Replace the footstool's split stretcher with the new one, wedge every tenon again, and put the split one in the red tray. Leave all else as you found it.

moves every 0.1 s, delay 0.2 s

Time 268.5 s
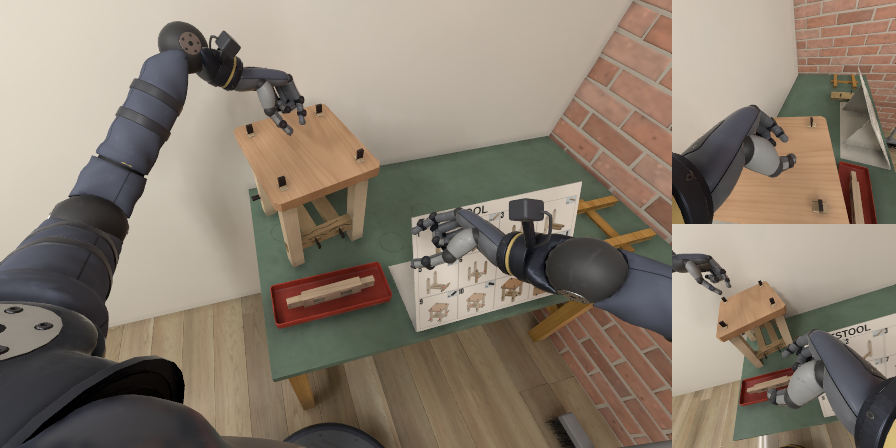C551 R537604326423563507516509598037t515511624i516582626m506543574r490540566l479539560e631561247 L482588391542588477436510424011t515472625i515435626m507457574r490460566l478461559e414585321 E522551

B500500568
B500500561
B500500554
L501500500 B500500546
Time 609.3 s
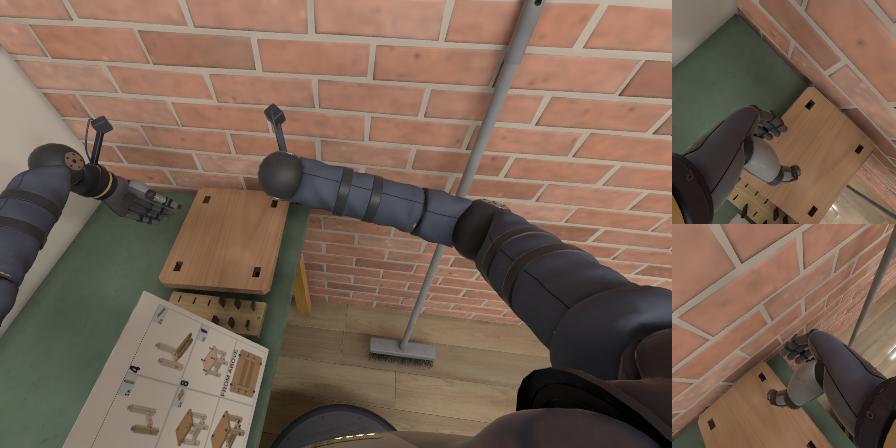C554 R476623373445572543582536545060t515510624i521585626m504584625r488584622l472586609e558592320 L407638368575566507562434457058t515490624i521417625m504417625r487417622l472414609e393587273 E486554

R487540494484505506500t500497500i500499500m499500500e484511490 L498529505496490503500
R488541493486506507500e486512489 L500524503496492502500
R490537492489506508500 L500513502497495501500
R492532492491506508500 L500504501
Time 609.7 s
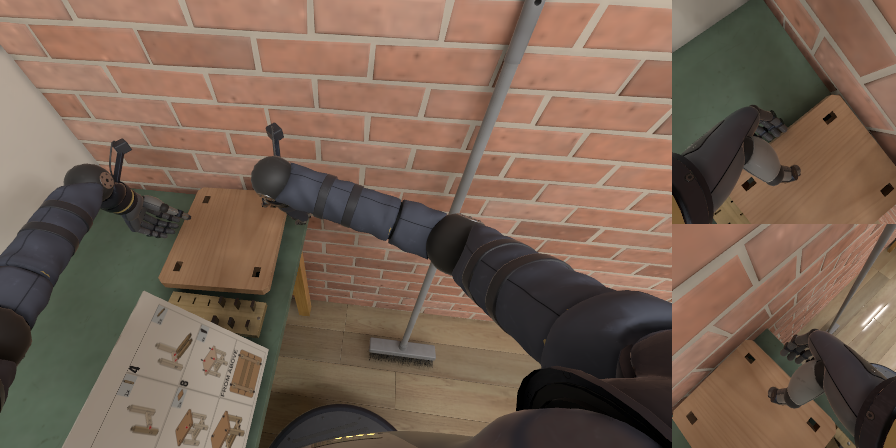C554 R469640370442576529581551528056t515513624i521583626m504583625r488584622l472586609e549597316 L405653371569571514571436472058t515490624i521417625m504417625r487417622l472414609e399589277 E486554

R493527492493506507500m501500500
R495521494496505505500
R497512497498503503500
hold
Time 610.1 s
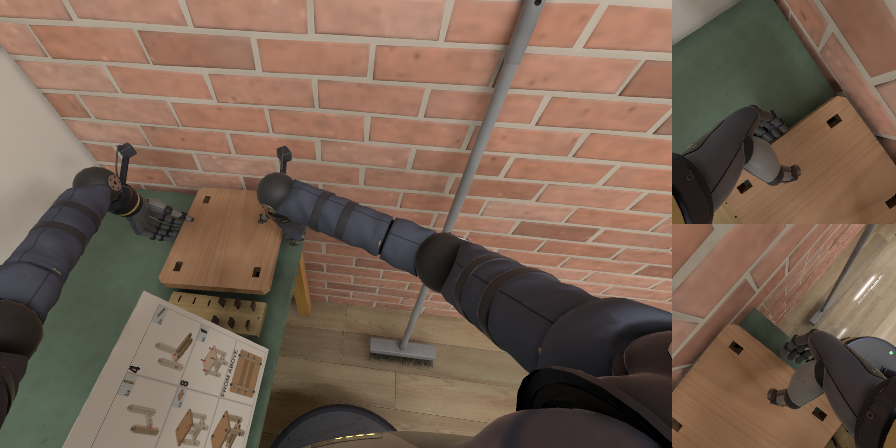C554 R465654367436573525577562514057t515511624i521583626m504583625r488584622l472586609e545602311 L405655371568571515572436476058t515490624i521417625m504417625r487417622l472414609e401589279 E486554

hold
hold
hold
R499506499 L499507499
R498514499 L499514499501500500500
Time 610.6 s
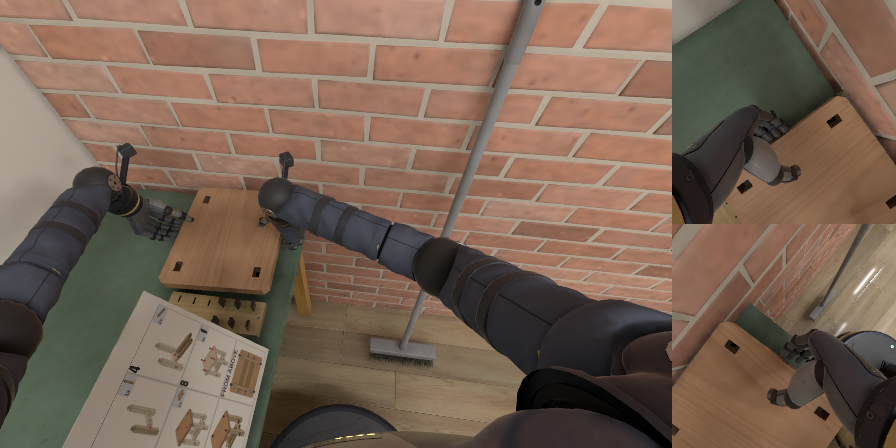C554 R465656366435572526576564512058t515511624i521583626m504583625r488584622l472586609e544603310 L405655371568571515573436476058t515490624i521417625m504417625r487417622l472414609e401589279 E486554

R497516498501500500500 L501517499
R497513499 L502514499
R496511499 L504511500
R495508500 L505508500
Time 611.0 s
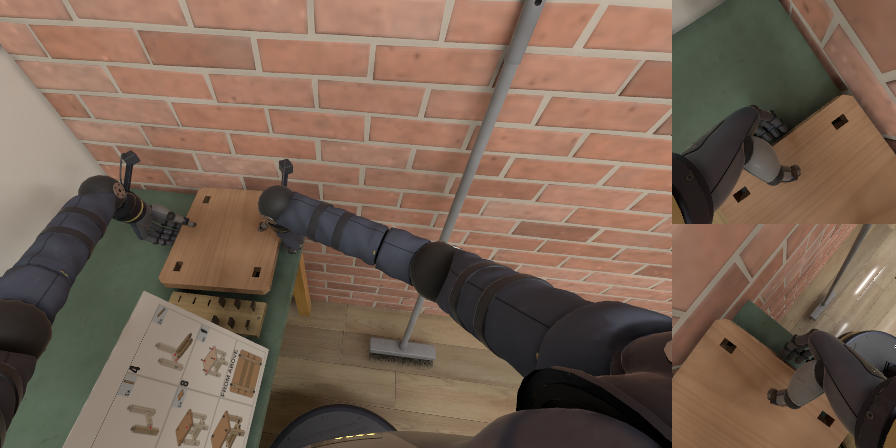C554 R464661366435572526576564513058t515511624i521583626m504583625r488584622l472586609e542604308 L405661371569571515572436475058t515490624i521417625m504417625r487417622l472414609e404591279 E486554

R493505500 L507505500
R492502501 L508502499
R494500500 L506500499
hold
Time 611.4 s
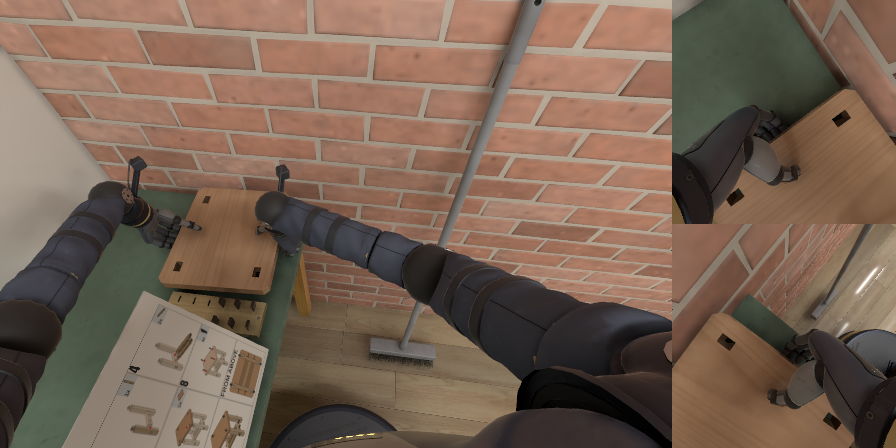C554 R461664366435572526576564513058t515511624i521583626m504583625r488584622l472586609e540604308 L407664371568571515572436475058t515490624i521417625m504417625r487417622l472414609e405592280 E486554

hold
Rt500504500i500501500m500496500r500496500l500496500 Lt500495500i501500500m500504500r500504500l500504500
Rt500505500m500495500r500495500l500495500 Lt500494500m500505500r500505500l500505500
Rm500495500r500495500
Rt500504500i500501500m500495500r500495500l500496500 Lt500496500m500505500r500505500l500504500
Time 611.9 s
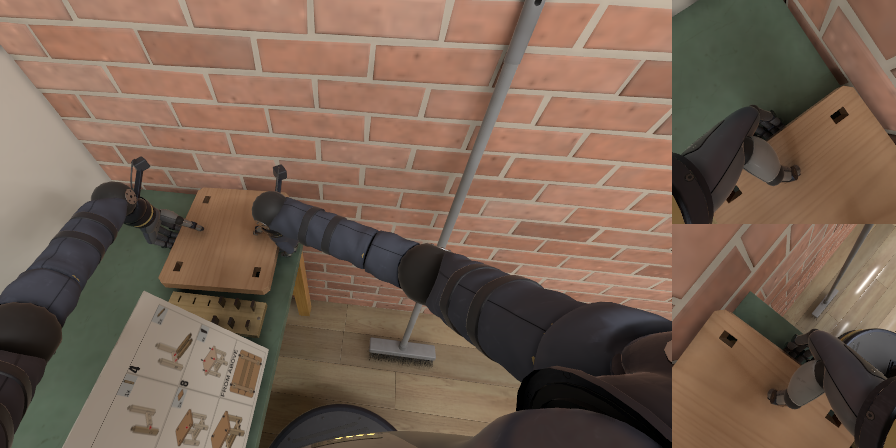C554 R460664366435572526576564513057t515511624i521584626m504583625r488583622l472585609e538604307 L408664371568571515573436475057t515489624i521416625m504418625r487417622l472415609e405593279 E486554

R500500500t500504500m500495500r500495500l500495500 Lt500496500m500505500r500506500l500504500
Rt500504500m500495500r500495500 Lm500505500l500504500
Rt500504500i500501500m500495500r500495500l500495500 Lt500496500m500505500r500506500l500504500
Rt500504500m500495500r500495500l500495500 Lt500496500m500505500r500506500l500505500
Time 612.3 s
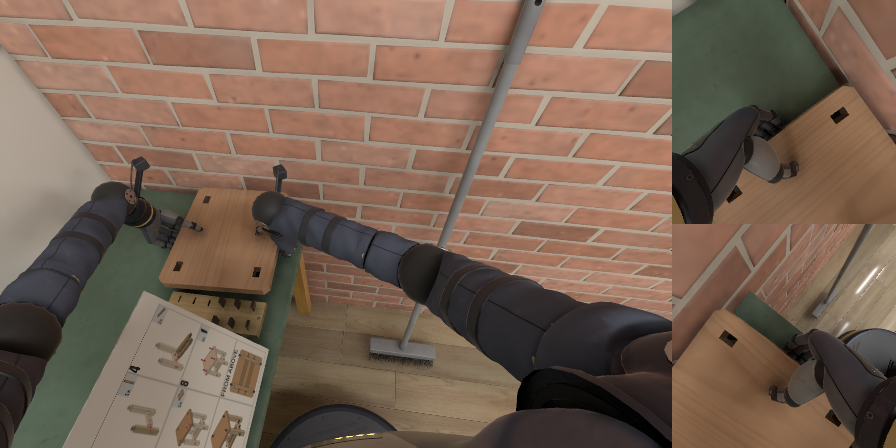C554 R460664366435572526576564513049t515517624i521585626m504576625r488577622l472579609e538604307 L408664371568571515572436475048t515483624i521416625m504424625r487424622l472421609e405593279 E486554

Rt500499500m500499500r500498500l500499500 Lm500502500r500506500l500505500
Rt500507499i500497500m500498499r500503500l501502500 Lt500494499i499504500r500498500l501500500
Rt501516497i500492500m500497499 Lt501486497i499508500m501503499
Rt501522495i500489499m500495498l501500500 Lt501479495i499511499m501505498
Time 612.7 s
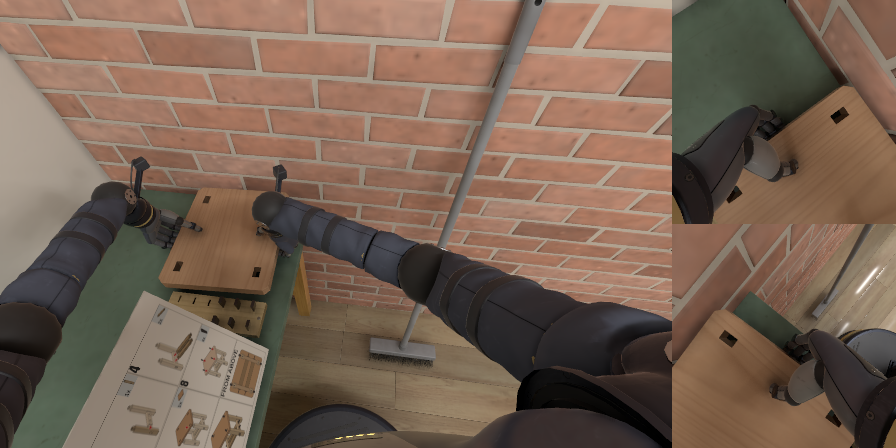C554 R460664366435572526576564513045t515519625i521586626m504572626r488571622l472575609e538604307 L408664371568571515572436475044t515480625i521416625m504428625r487431622l472426609e405593279 E486554

Rt501519495m500494498 Ll500501500
Rt501520495i500488499m500491497r500497500l500499500 Lt500480495i500512499m500508498r500504499
Rt500520495m500490497 Li500512499r500504499
hold
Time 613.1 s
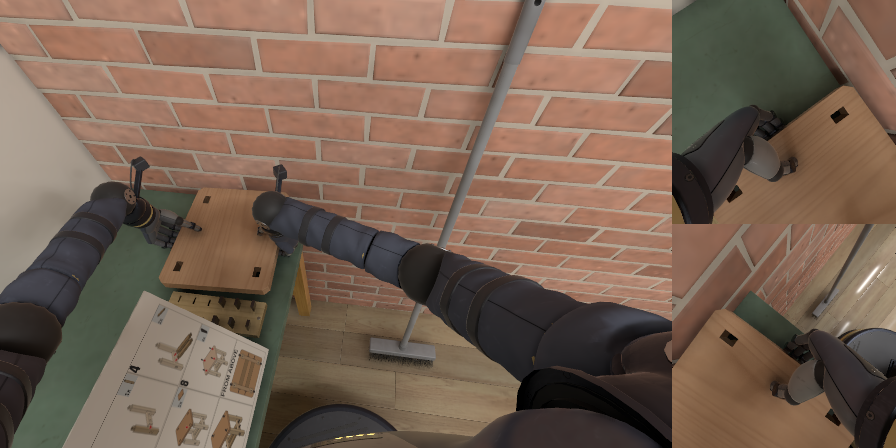C554 R460664366435571526575564513040t516523624i521583625m504573626r488575622l473577609e538604308 L408664371569571515572435475040t516478624i521418625m504428625r487427622l473424609e405593279 E486554

Rm500491498 Ll500502500
R500499500 L501499500
R500494500e500495505 L501494500
R500488500 L500487500
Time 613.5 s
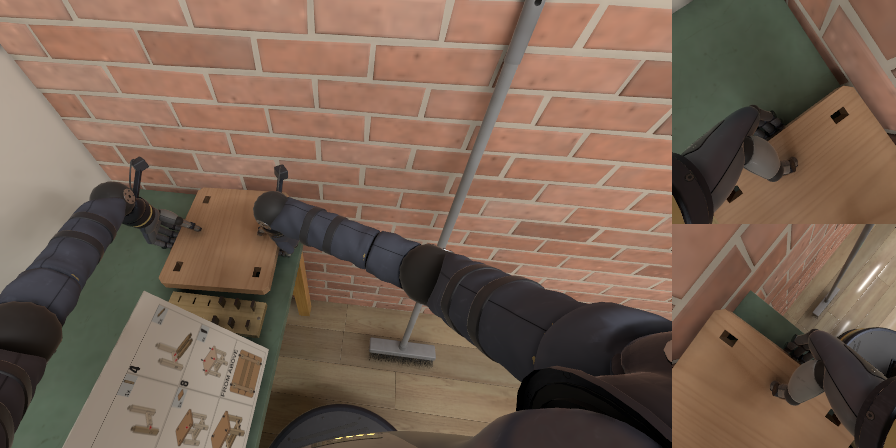C554 R460664366434571526575565513039t516523624i521583625m504571626r488572622l473577609e539604307 L408664371569570515572435475039t516478624i521418625m504429626r487430621l472425609e405592279 E486554

R500478500r500497499 L500478501
R499473499 L500474500
R500479499 L500480499
L500491499
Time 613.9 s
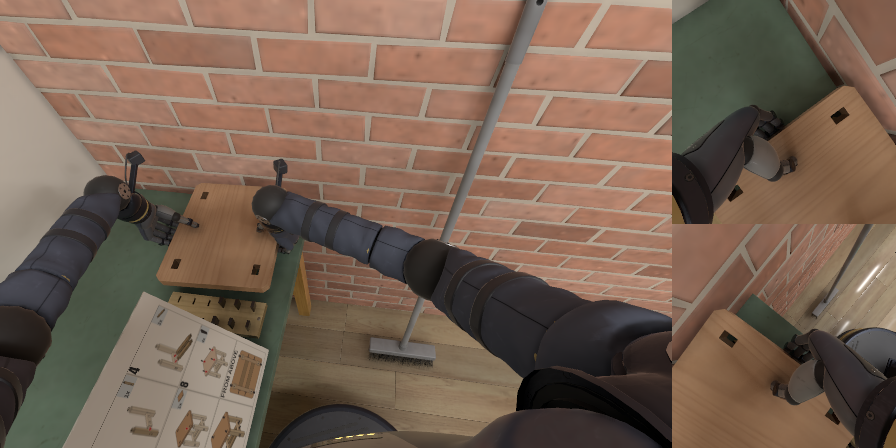C554 R461658366434571526575565513039t515523624i521583625m504572626r488572622l472577609e541603308 L409658370570570515571435475038t516476624i521418625m504429626r487429622l472424609e403592277 E486554

hold
hold
L501497500t499482496m501508497l501502500
R501494498e497494502 L501493499e498494501
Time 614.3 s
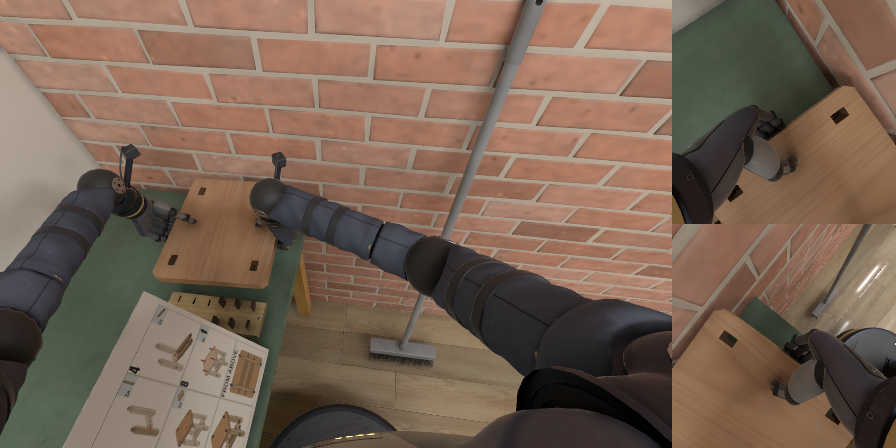C554 R460655366434571526575565513039t515523624i521583625m504572626r488572621l472577609e541602309 L409655370570570515571434475038t516476624i521418625m504429626r487429622l472424609e401591276 E486554

R501487498e497487502 L501487499e498487500
R500480499e497480501 L500480500e499481500
R500474499e497477501 L500475499e499478500
R500470499e497475502 L500470499e497477499
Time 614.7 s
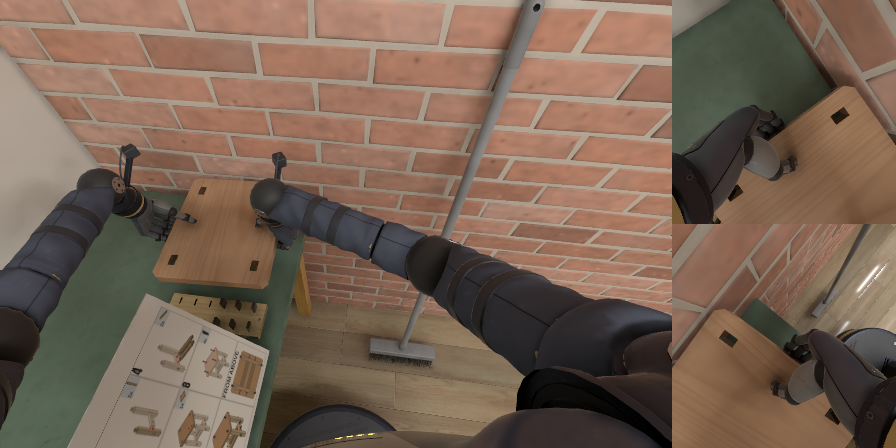C554 R461655366434571526575565513039t516523624i521583625m504572626r488572621l472577609e541603309 L409655370570570515571434475038t516476624i521418625m504429626r487429622l472424609e401592276 E486554

R500472499e497476502 L500472499e498478499
R500476499t499518495m501491496e497477501 L500476499e499479500
R501479499e497477501 L501479499e500479500
R501477499e497477501 L501478499e500478500
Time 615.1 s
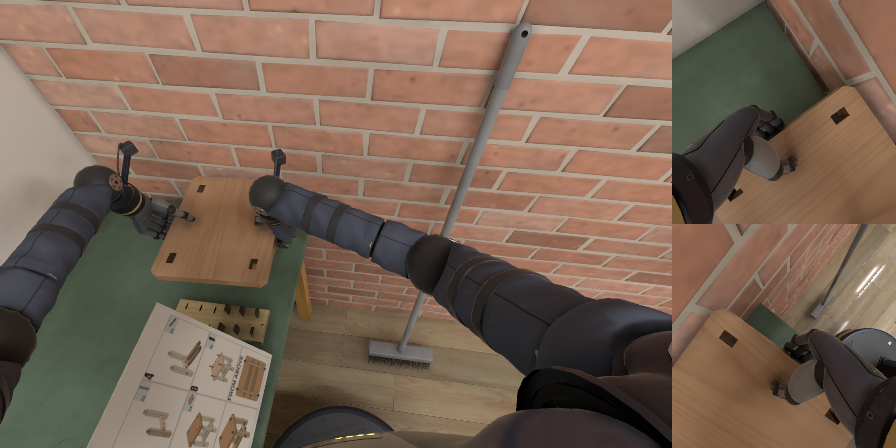C554 R460653366434571526575565513039t515523624i521583625m504572626r488572621l472577609e541603310 L408653371570570515571434475038t516476624i521418625m504429626r487429622l472424609e400591276 E486554

R501476499e497476501 L501476499e500478500
R500476498e496476501 L500476499e500478500
R500476498e496476501 L500477499e500478500
R500478499e496476501 L500478499t498483496i501512499l501502500e500478500
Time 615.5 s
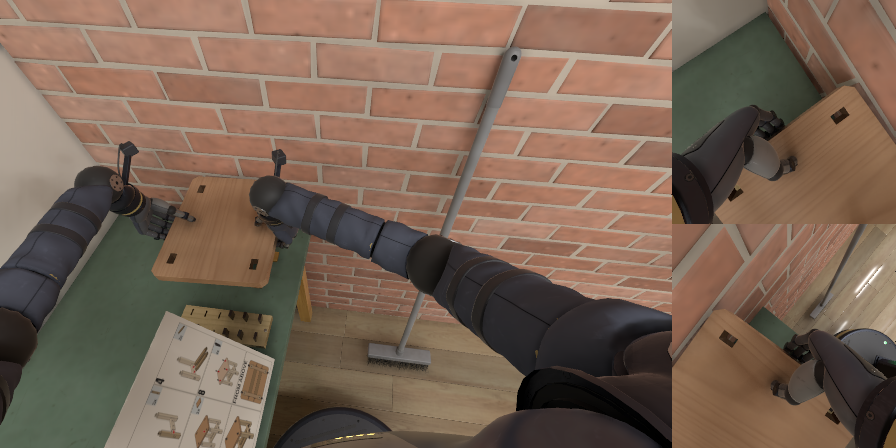C554 R460653366434570526575565513039t515524624i521583625m504572626r488572621l472577609e542603310 L409653370570570515571434475038t516476624i521418625m504429626r487429622l472424609e400592276 E486554

R501482499e496477500 L501481499e501478501
R501488499e496483500 L501488499e502485501
Le501494501
hold
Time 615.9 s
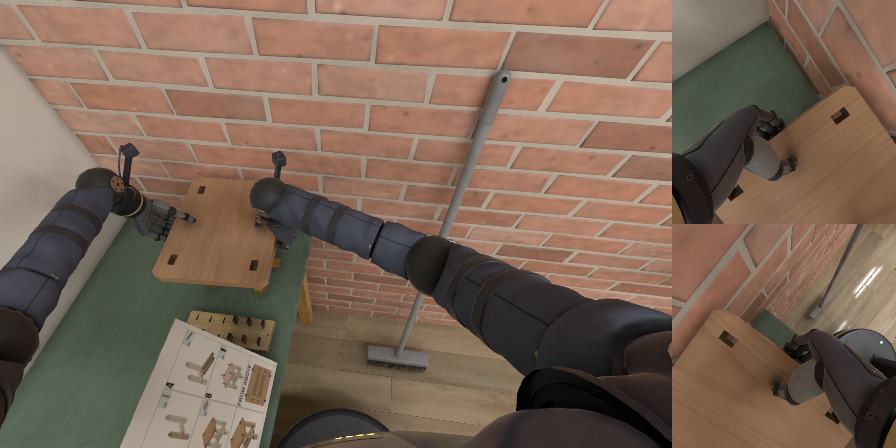C554 R460655366434570526575565513039t515524624i521583625m504572626r488572621l472577609e541603310 L409655370570570515571434475038t516476624i522418625m504429626r487429622l472424609e400592276 E486554

hold
hold
hold
R513485492 L513485492
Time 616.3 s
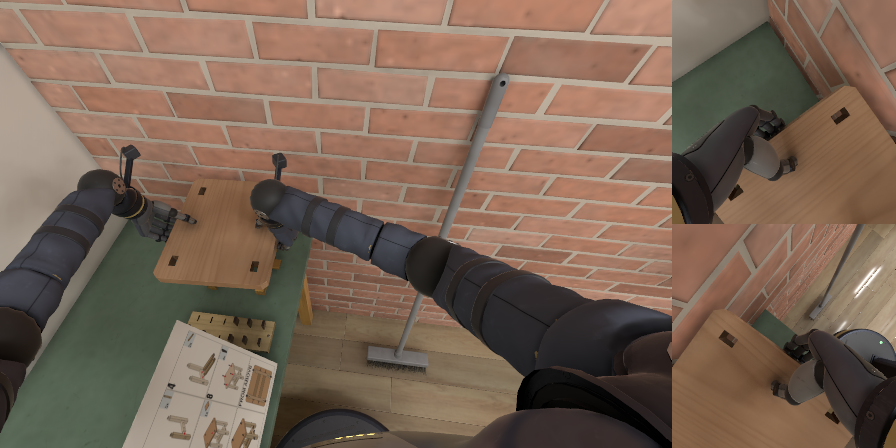C554 R460656366434570526575565513039t515524624i521583625m504572626r488572621l472577609e541602309 L409655370570570515571434476038t516476624i522419625m504429626r487429622l472424609e401591276 E486554

R525473486 L526473486
R532467482 L532468482
R532467482 L532468481
R531469483499499498500e529498504 L531469482500500502500
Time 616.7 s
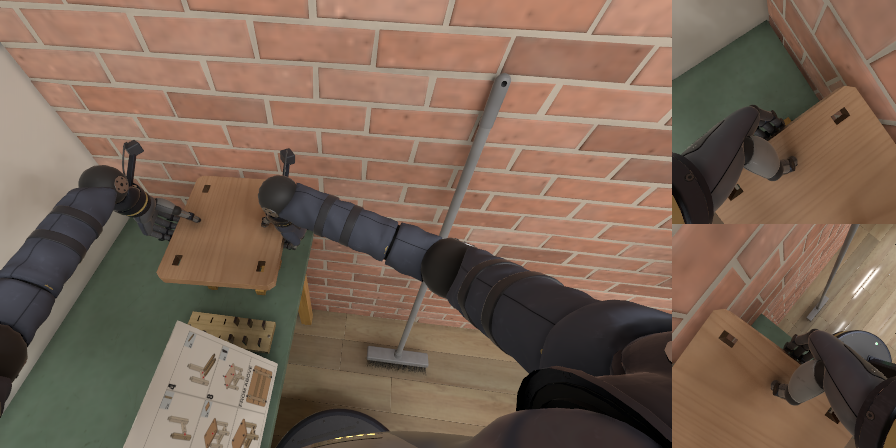C554 R467649362434571527575565513039t515524624i521583625m504572626r488572621l472578609e548604309 L415649367570570516571434476038t515476624i522419625m504429626r487429622l472424609e398592272 E486554

R530469484e528496504 L530470483
R530469486e526495503 L530470484
R531468486e525493502 L531469485500500502500
R532468489499499498500e524491503 L533468487500499502500t497483495m500509496l501502500
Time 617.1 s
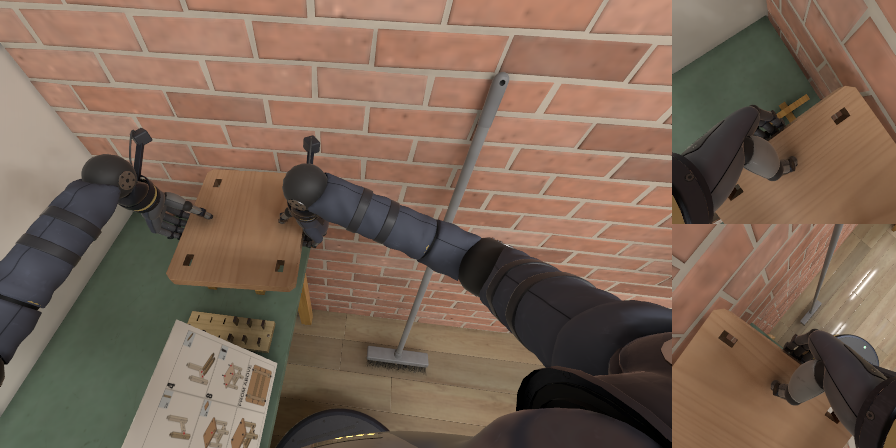C554 R482635355434571526575565513039t515524624i521583625m504572626r488572621l472578609e565604309 L430635359570570516571434476038t516476624i522419625m504429626r487429622l472424609e393593267 E486554

R533467493499498498500e524489504 L534468490499499502500
R533468499499496498500e525487506 L534468491499497502500
R533468504498494498500e525484506 L534469491498495502500
R533468506497492498500e525482506 L534469491498493502500
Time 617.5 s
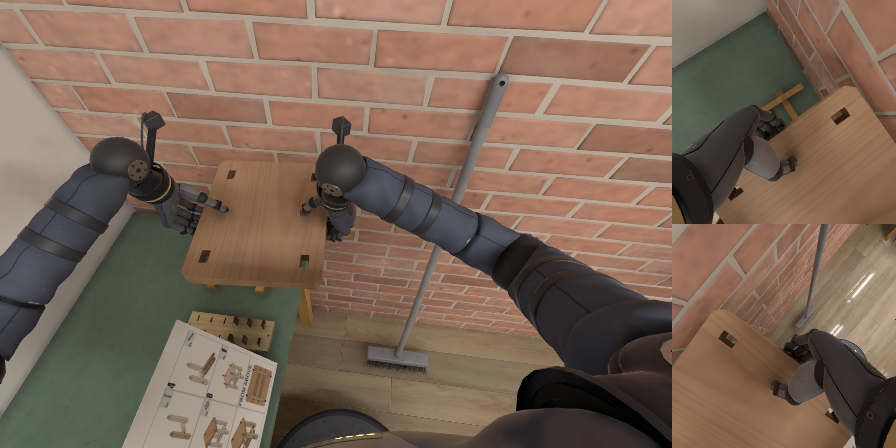C554 R493623352433571524574565514039t515524624i521583625m504572626r488572621l472578609e573601310 L441624355570570517572434478038t515476624i522419625m504429626r487429622l472424609e393592269 E486554

R531469506498492498500e523481505 L533470490498493502500
R520480502499495498500 L522481492499496503500
R508491500
L500498499499500502500
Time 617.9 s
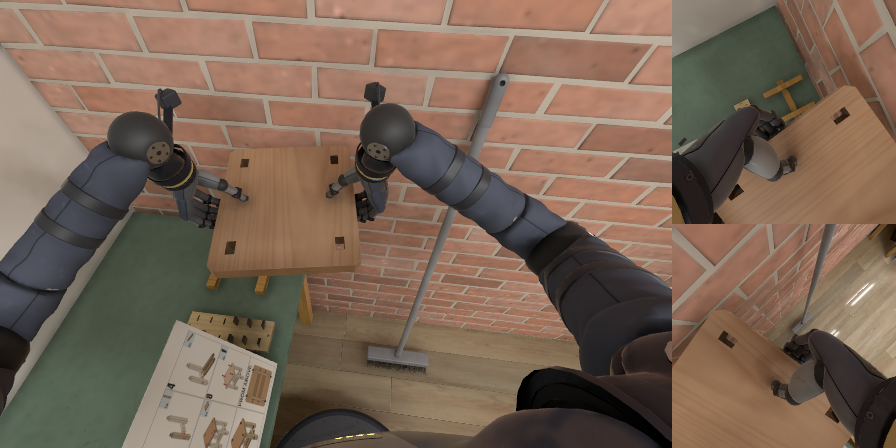C554 R506612354431571515573566520039t515524624i521582625m504572626r488572621l472578609e584595311 L454612351567570522574434487038t515476624i522419625m504429626r487429622l472424609e398591274 E486554

L498499500
hold
B493500500
B480500500
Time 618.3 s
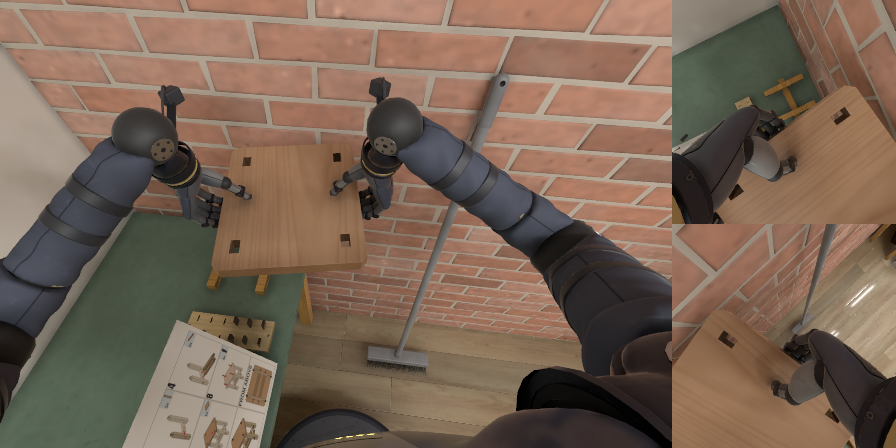C554 R507611355431571514572566520039t515524624i521582625m504572626r488572621l472578609e587594311 L455612351567571522574433489038t515477624i522419625m504429626r487429622l472423609e400591276 E486554

Rt500517496i499489499m501489496 B466500501
B454500502
B445500502
B440500502
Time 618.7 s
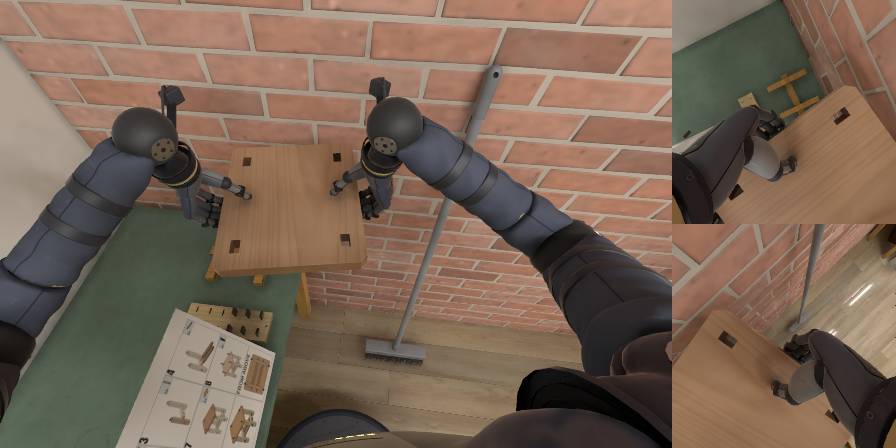C554 R507612354431571514572566520038t515524624i521582625m504572626r488572621l472578609e586594310 L455612350567571522574433489038t515476624i522419625m504429626r487429622l472423609e399590275 E486554

B438500502
B439500502
B445500502
B454500501
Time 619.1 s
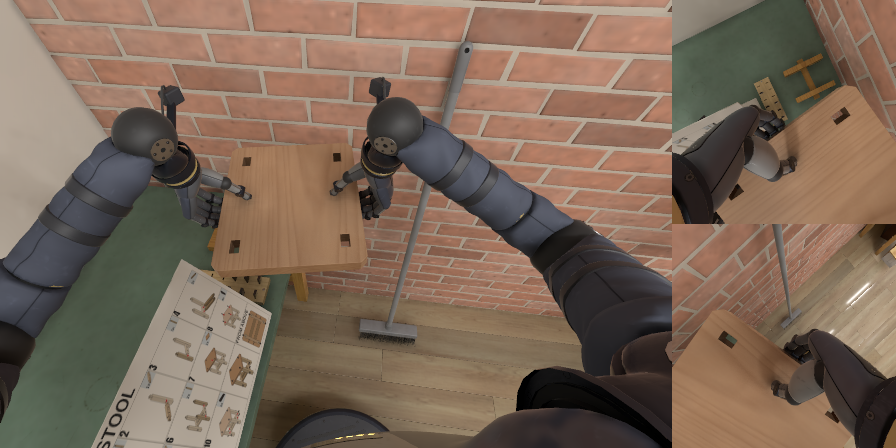C553 R507611355431571515572566521038t515524624i521582625m504572626r488572621l472578609e585594316 L455611352567571523574434488038t515476624i522419625m504429626r487429622l472423609e398591281 E486554

B465500501
B479500500
B492500501
B499500504
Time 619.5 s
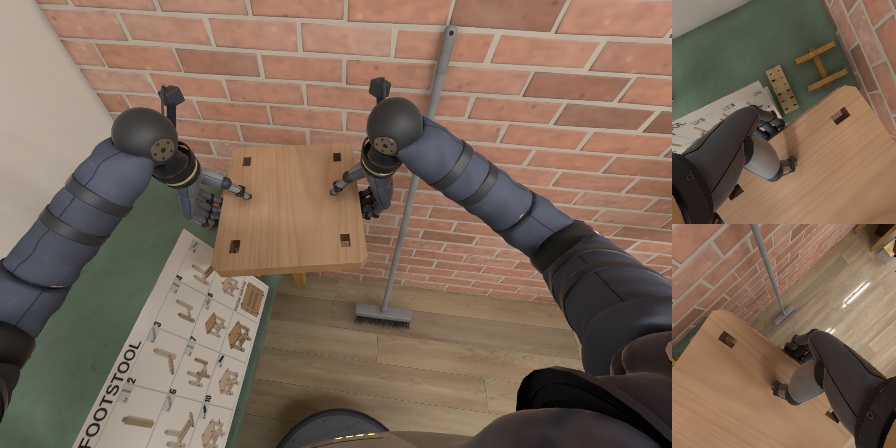C553 R507611355431571515572566521038t515524624i521582625m504572626r488572621l472578609e586594313 L455611352567571523574434488038t515476624i522419625m504429626r487429622l472423609e399591278 E486554

B501500509
B502500517
B502500524
R499496495 B502500532
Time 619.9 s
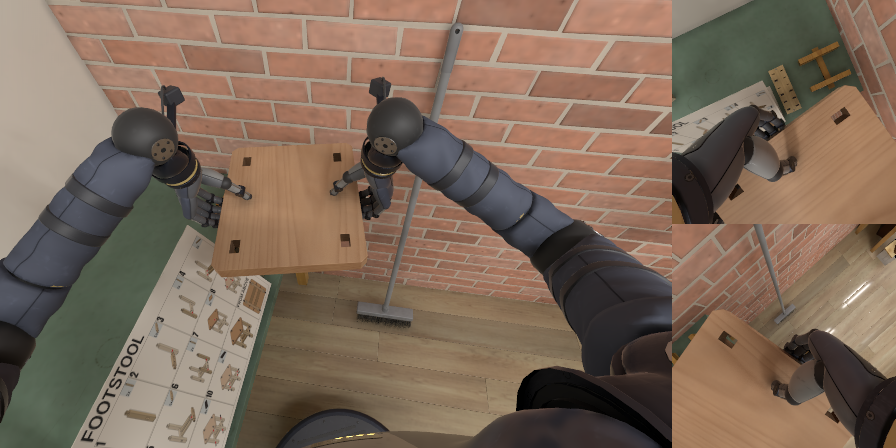C554 R507612354431571514572566520038t515524624i521582625m504572626r488572621l472578609e587594309 L455612351567571522574433489038t515476624i522419625m504429626r487429622l472423609e400590275 E486554

R498497497500499498500 L499498497 B502500538
L499499499 B502500544
B503500550
R499498499 B503500556
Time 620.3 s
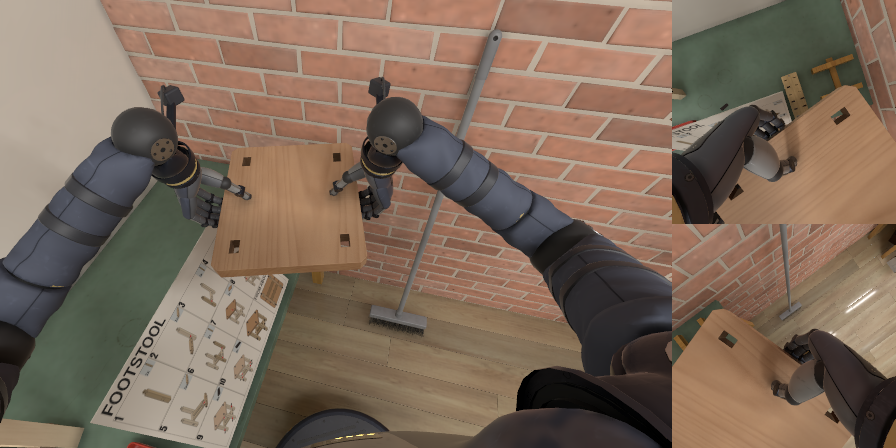C554 R507611355431571514572566521038t515524624i521582625m504572626r488572621l472578609e587594310 L455611351567571522574434488038t515476624i522419625m504429626r487429622l472423609e400591278 E486554

B504500561
B504500565
L499498498 B504500570
B504500574
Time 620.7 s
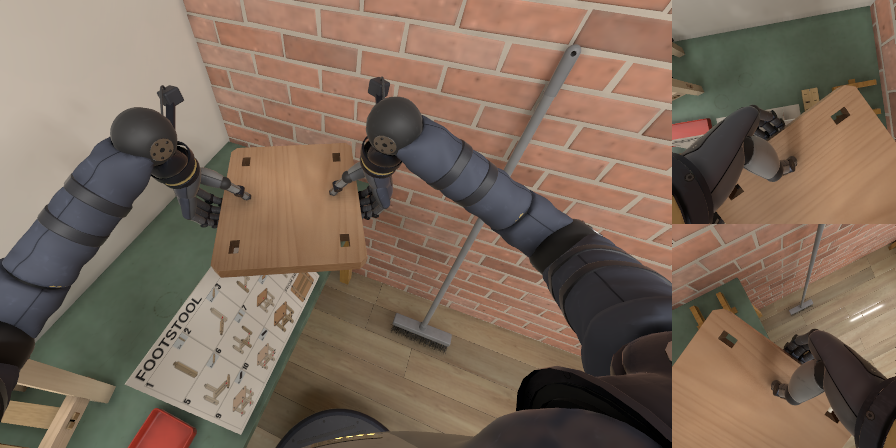C554 R506611355431571514572566521038t515524624i521582625m504572626r488572621l472578609e588594309 L455611351567571522574433489038t515476624i522419625m504429626r487429622l472423609e400591278 E486554

B504500577
R499498498 Lt497483496r501503499l501502500 B504500580
B504500583
B505500585
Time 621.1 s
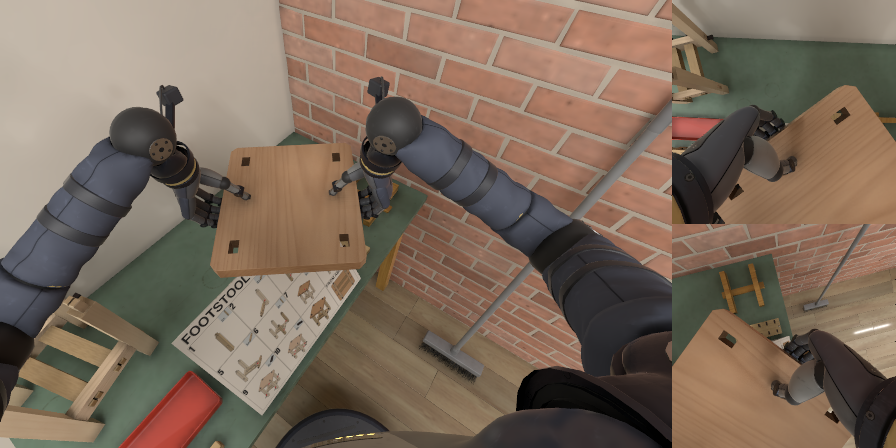C554 R506611354431571514572566521038t515524624i521582625m504572626r488572621l472578609e588594308 L454611351567571522574433489038t515476624i522419625m504429626r487429622l472423609e401590278 E486554

B505500586
B505500586
B505500586
B505500586
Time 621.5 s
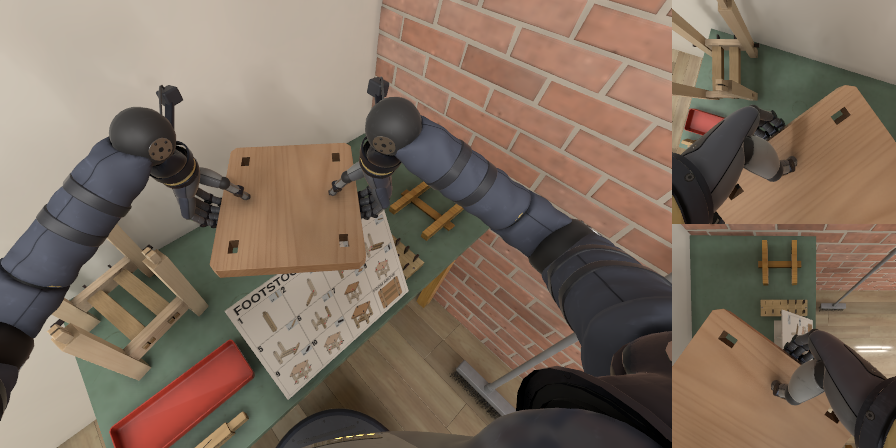C554 R506611354431571514572566521038t515524624i521582625m504572626r488572621l472578609e589594308 L454611351567571522574433489038t515476624i522419625m504429626r488429622l472423609e401590279 E486554

B505500586
B504500584
B504500581
B505500578
